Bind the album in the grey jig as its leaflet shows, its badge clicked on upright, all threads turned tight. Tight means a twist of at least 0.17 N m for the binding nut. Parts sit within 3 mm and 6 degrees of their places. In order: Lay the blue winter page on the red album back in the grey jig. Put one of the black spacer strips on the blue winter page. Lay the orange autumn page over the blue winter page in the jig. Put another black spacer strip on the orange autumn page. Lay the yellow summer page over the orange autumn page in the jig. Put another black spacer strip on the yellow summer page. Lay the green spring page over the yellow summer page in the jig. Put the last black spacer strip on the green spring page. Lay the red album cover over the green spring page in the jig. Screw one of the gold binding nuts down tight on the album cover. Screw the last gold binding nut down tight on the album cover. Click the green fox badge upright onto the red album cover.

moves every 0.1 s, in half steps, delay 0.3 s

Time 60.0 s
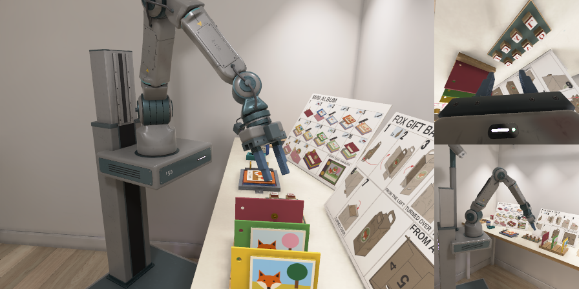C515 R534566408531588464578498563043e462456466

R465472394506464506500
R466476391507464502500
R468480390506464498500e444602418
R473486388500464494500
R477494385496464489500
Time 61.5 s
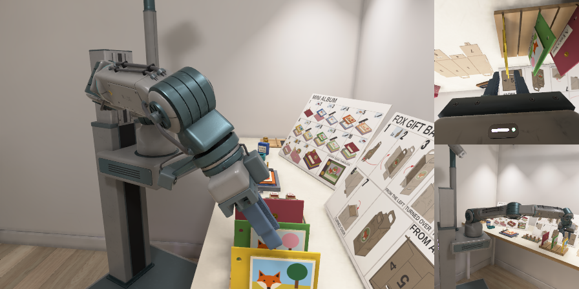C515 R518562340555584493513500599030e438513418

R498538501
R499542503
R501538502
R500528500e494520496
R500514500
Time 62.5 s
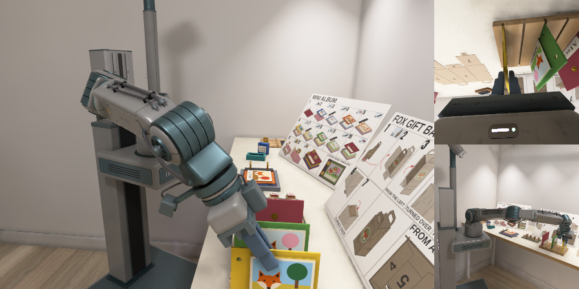C515 R517573341554584493513500599006e436518417

R500476500
R500452500
R500424500
R500402500
R501394502
R504400505498504501500
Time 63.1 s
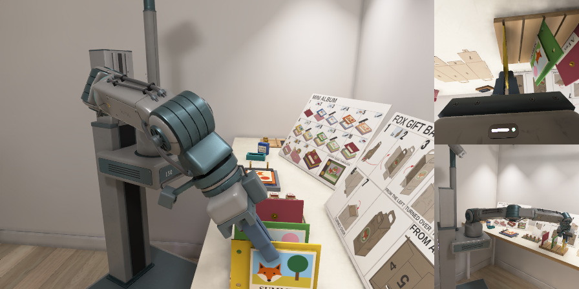C515 R517568341554584493513500599006e436515418

R512420523494514502500e483442523
R521440548488524502500e456418537
R530458574484530503500e455392558
R537470593483536506500e479376579
R537484606484538508500
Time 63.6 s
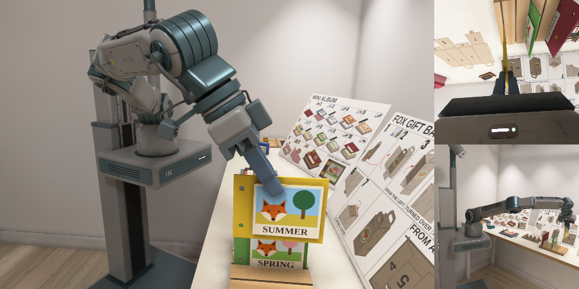C515 R519543343553584489517502598006e438502422

R534496613484540510500
R528506615485540512500
R524514617483540512500e590406623
R515522616486542514500e587434609
R506530614486542515500e577460587
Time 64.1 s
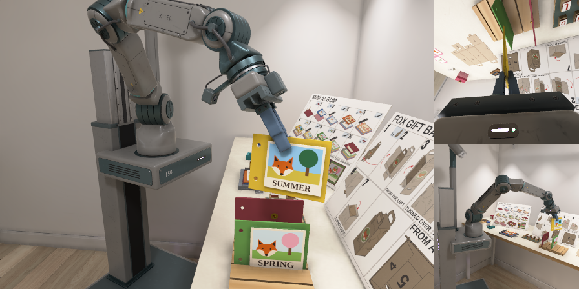C515 R528536367540582459548519586006e438469445

R499540611486542515500e566480560
R491550607486542515500e560498532
R481560604489542517500
R474570600491542518500
R467580592492540520500
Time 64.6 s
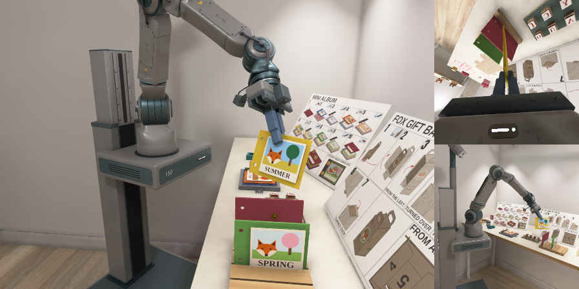C515 R532543399510578438572538559006e459453471

R458586587495540521500
R455590577497540520500
R453590565497540520500e582564461
R463574545497530516500e564560465
R477552525500520511500e542544475
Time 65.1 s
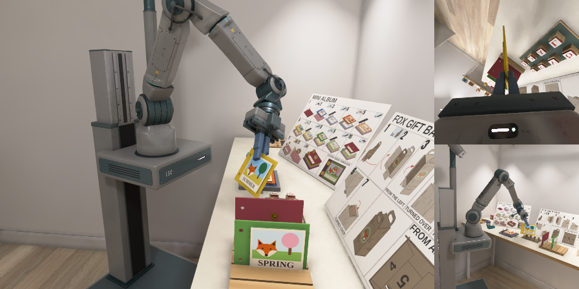C515 R524562425473570434580554525006e478459470

R488526513499512504500
R497510503
hold
hold
R500498500500500500540
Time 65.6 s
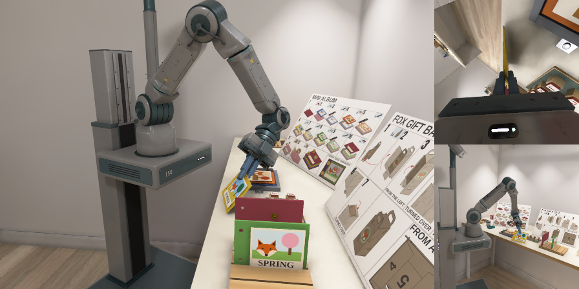C515 R516579436450564442576564504006e493472463

R500498500500500500540
R500500500500500500533
hold
R502502499500500500536
R506510500
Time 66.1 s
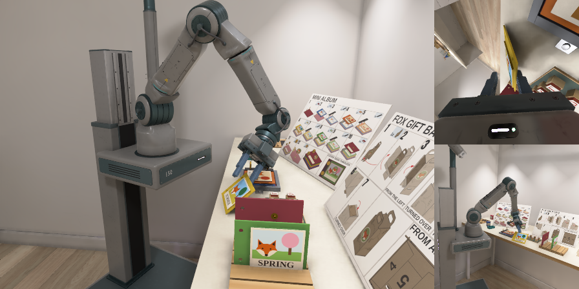C515 R516579436450564442576564504056e493472463

R511518502500500500524
R515516507
R517508513502500499500
R514496514508502493500
R508486512514504485500
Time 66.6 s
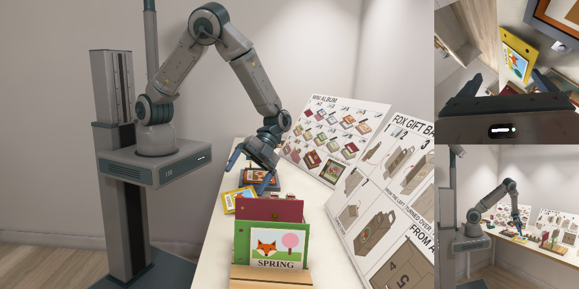C515 R518582436449564442576564504110e496475463

R501486510520506478500
R497494510525508474500
R493508509526510472500e437472484
R489518510526510472500e440480481
R487522511526508472500e445484481
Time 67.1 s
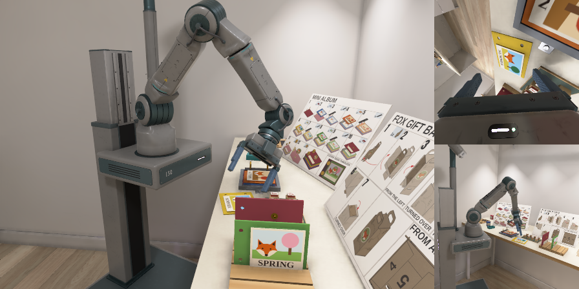C515 R520580439455574450583556508110e490470463

R489522510526510472500
R489522510526510472500
R486522509526508472500
R489520510526508472500
R489518510525510474500
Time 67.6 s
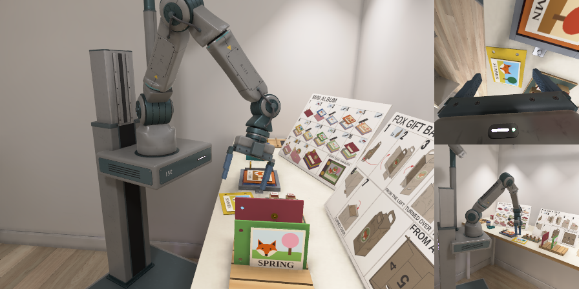C515 R518584442474593473595530511110e475464458

R491516510521508480500
R494512506516504484500
R497506503
R498502501503502497500
hold
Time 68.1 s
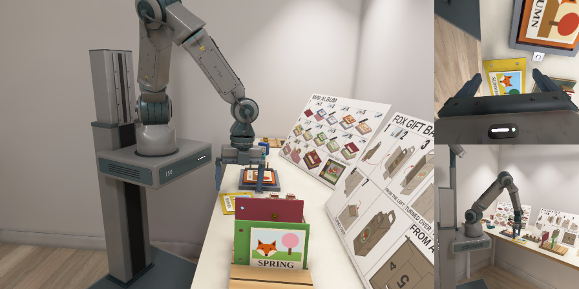C515 R514590444497600498600503507110e459465452

hold
R498510501500498500500e499508492
R498518501500496500500e504512486
R497522499e509512488
R500520500e509510490
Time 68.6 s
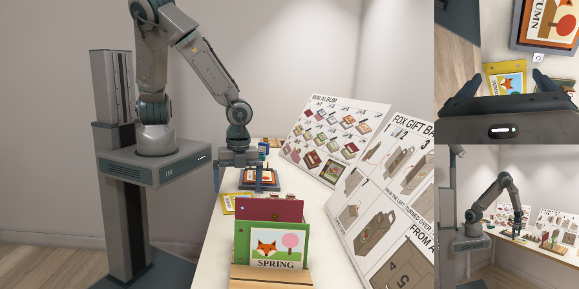C515 R514591444500600500600500506110e458465451

R500514500
hold
R499502498500500500484
hold
hold
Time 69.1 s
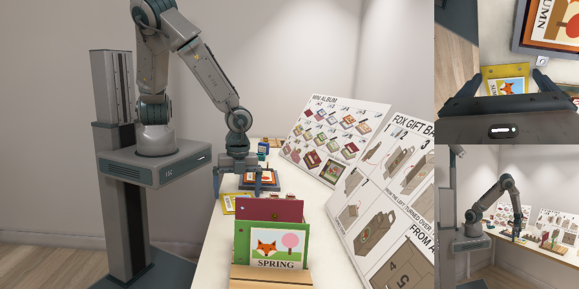C515 R514595445500600500600500508110e459468448

hold
R500498500
R500482500499500498491
R504464505499502498500
R517450519500506500500
R537444538501510502500
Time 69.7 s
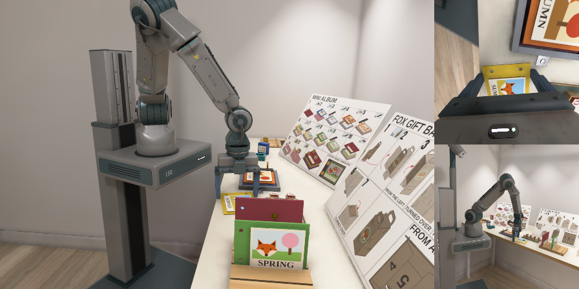C515 R514595444500600500600500508100e459468448

R549450555501512502500
R553462566500512500500e530484532
R553476572500512500500e539492527
R553488577500512500500e547496526
R549496580500512500500e550500527
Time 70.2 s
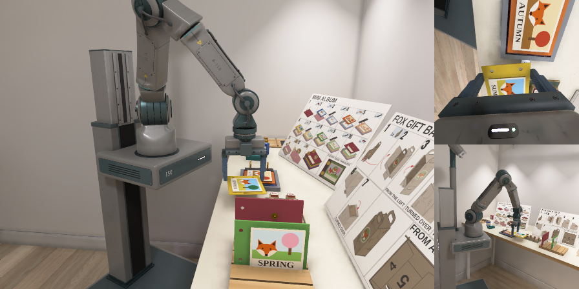C515 R521583452500600500600500501099e459461457

R541500579500510500500e547500526
R526502563500508500500e537500521
R515504543500506500500e524502515
R505504521e511502507
Re503500503
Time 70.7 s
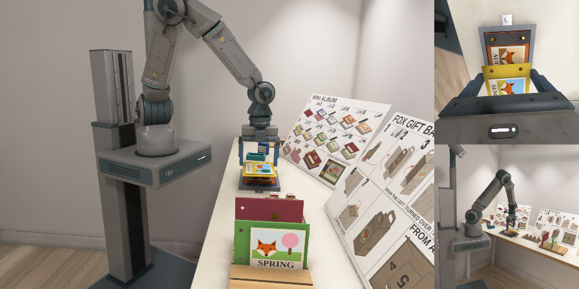C515 R535580475500600500599500489099e473460465

hold
hold
R501500510494500502500
R501500521488500502500
R501500527484500502500
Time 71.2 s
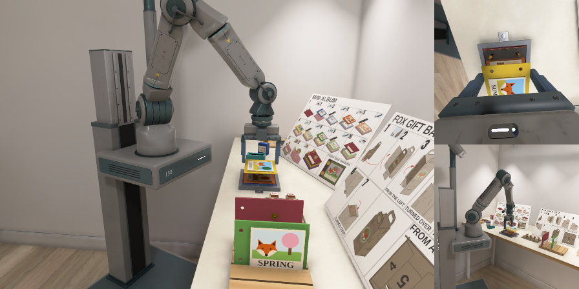C515 R536580479500600500599500487099e475460466

R500498525485500501500
R502500516492500501500
R501502510
hold
R499502503
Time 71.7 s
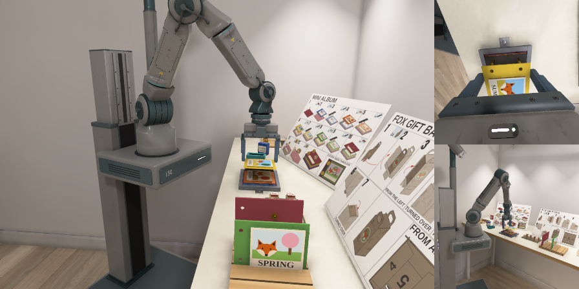C515 R537580484499600490599500487099e479458474

R498508501
R500514500
R500518500
R500518500
R500512500
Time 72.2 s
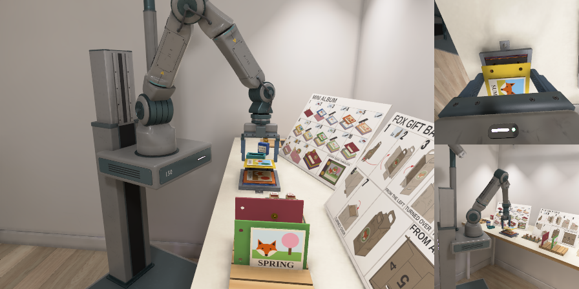C515 R537581486499599489599500487099e481458475

hold
hold
hold
R499508498506500500500
R499516498513500500500
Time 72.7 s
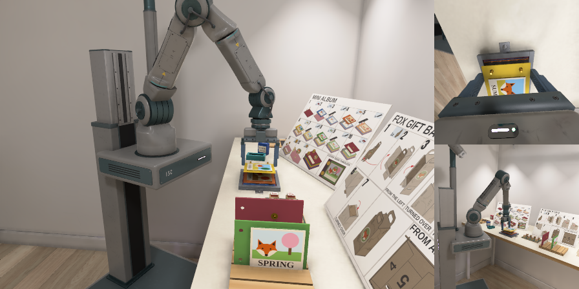C515 R537585486499599489599500487099e483460474

R502518499514500497500
R500516500514500497500
hold
R500502500502500499511
R501500502500500500500
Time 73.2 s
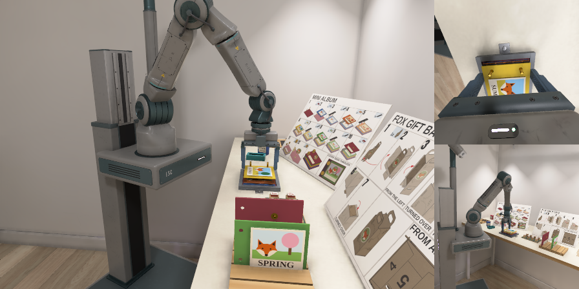C515 R537588485500600497599500487099e483462470

hold
hold
R500496500
R500478500e482492498
R503458503499496498500
